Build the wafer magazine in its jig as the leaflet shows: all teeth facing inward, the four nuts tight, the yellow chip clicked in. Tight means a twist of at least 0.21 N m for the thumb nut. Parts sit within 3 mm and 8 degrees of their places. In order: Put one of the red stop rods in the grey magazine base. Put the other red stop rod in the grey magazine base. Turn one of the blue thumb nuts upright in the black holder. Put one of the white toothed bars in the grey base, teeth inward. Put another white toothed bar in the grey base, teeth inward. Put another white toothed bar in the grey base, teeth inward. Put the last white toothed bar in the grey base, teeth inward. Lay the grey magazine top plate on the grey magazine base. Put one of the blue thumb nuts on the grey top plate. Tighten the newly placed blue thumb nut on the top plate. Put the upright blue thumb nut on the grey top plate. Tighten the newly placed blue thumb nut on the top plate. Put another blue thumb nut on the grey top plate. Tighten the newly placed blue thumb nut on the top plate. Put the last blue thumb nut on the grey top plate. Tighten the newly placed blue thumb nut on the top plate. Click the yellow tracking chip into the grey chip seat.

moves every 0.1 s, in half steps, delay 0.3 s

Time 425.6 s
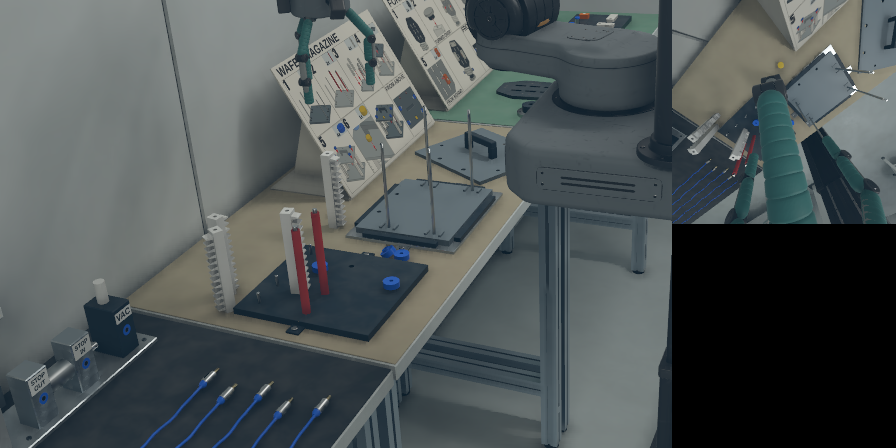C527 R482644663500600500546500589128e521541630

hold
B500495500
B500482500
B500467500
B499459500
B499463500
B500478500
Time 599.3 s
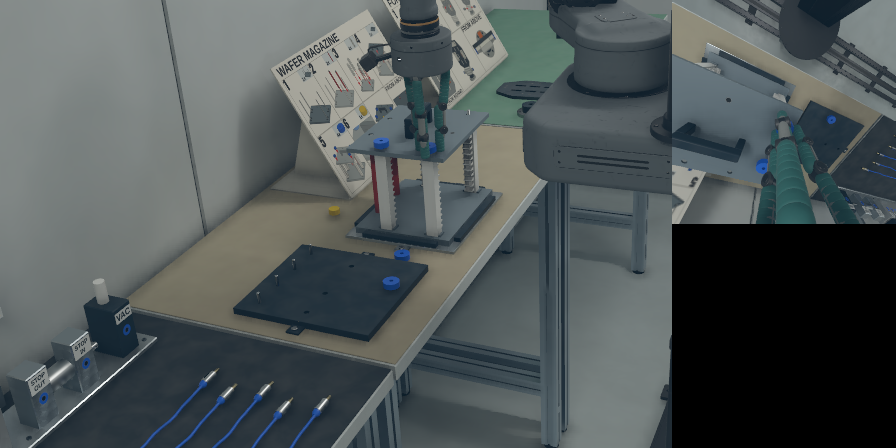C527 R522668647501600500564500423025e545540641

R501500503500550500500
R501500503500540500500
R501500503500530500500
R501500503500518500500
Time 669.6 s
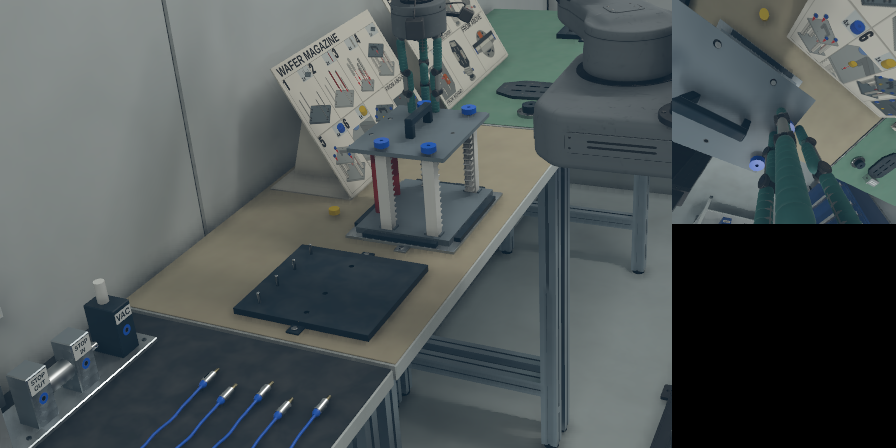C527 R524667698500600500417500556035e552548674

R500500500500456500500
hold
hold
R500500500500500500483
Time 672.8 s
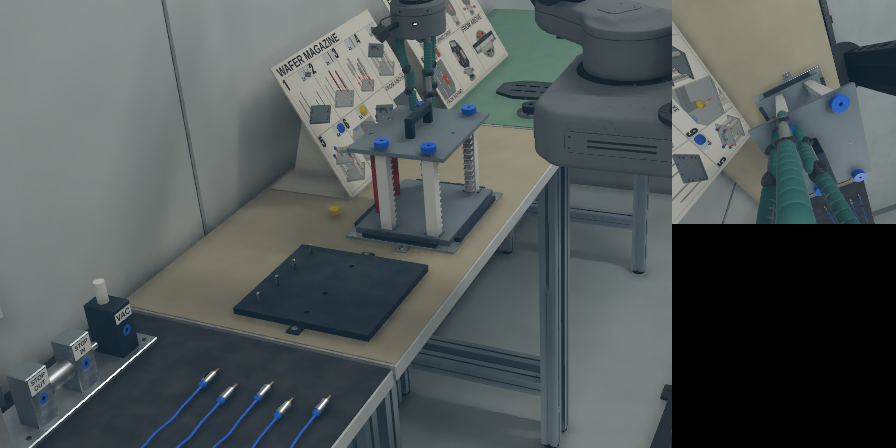C527 R524667699500600500595500470025e547546674

R501500498500616500500
R502500497500618500500
R502500497500620500500
R502500497500610500510
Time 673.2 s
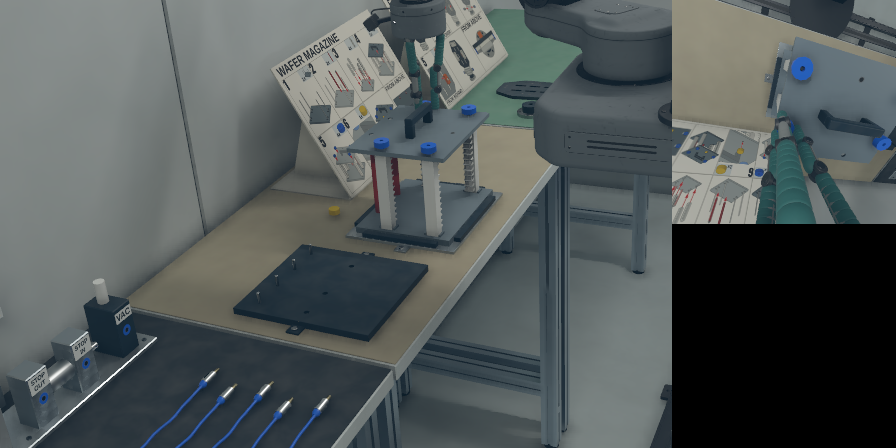C527 R524667699500600500537500407025e546545673

R500500496500568500500
R500500496500524500500
R502500501
R501500503500492500500
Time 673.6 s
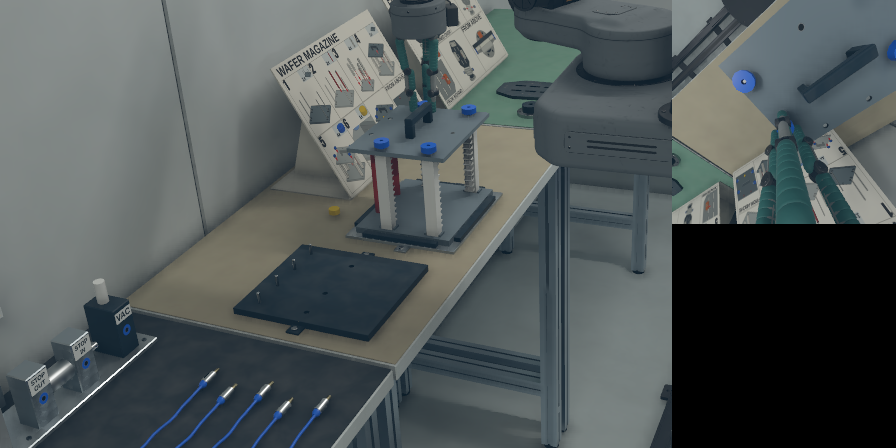C527 R524667699500600500456500410028e544545672

R499500502500450500500
R500500500500406500500
R500500500500384500500
R500500500500382500500
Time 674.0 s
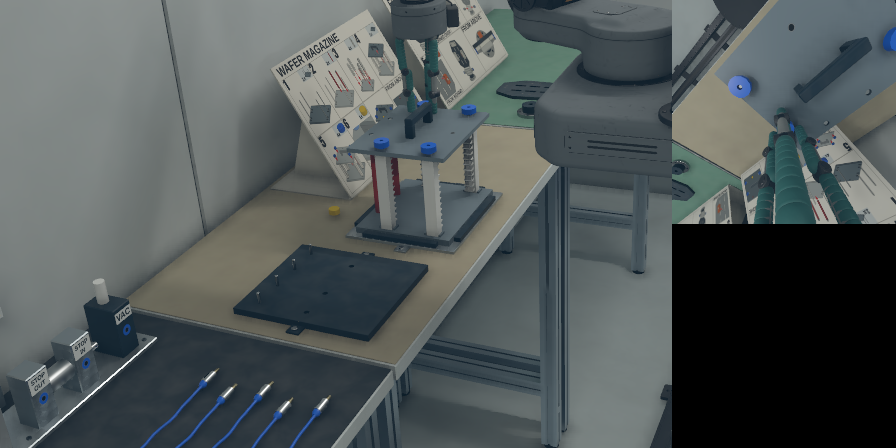C527 R524667699500600500458500409035e544545671

R500500500500382500500e515502507
R500500500500380500500
R502500501499384502500
R500500500499382502500
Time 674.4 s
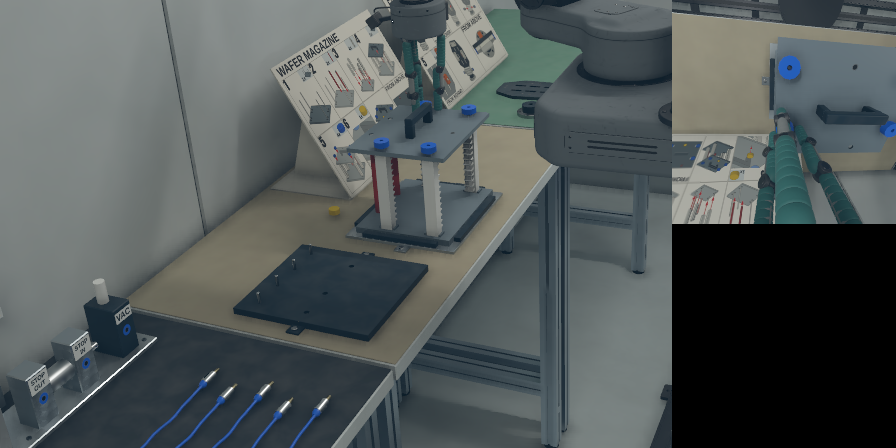C527 R524667699500600500541500409035e545545672

R498500499500380500500
R499500502500380500500
R500500500500382500500
R500500500500384500500
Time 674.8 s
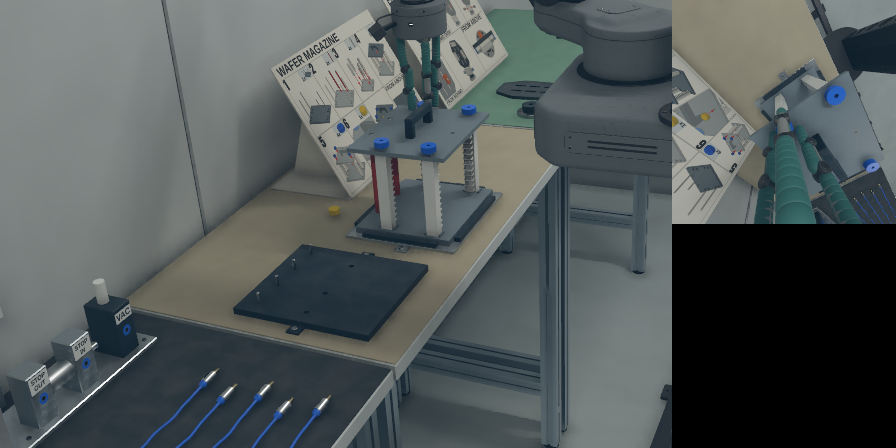C527 R524667698500600500597500475035e547546673

R500500500498382499500
R500500500498382499500
R500500500500382500500
R500500500500382500500
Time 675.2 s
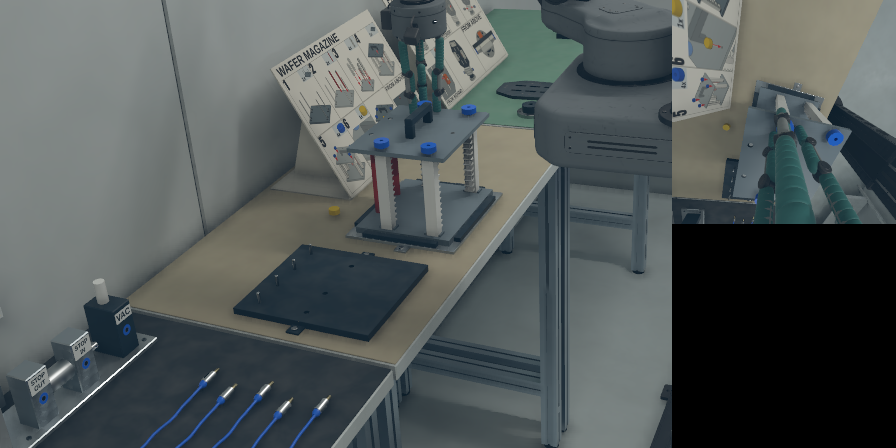C527 R524667699500600500580500560035e549546673

R500500500500382500500
R500500500500382500500
R500500500498382499500
R500500500498382499500
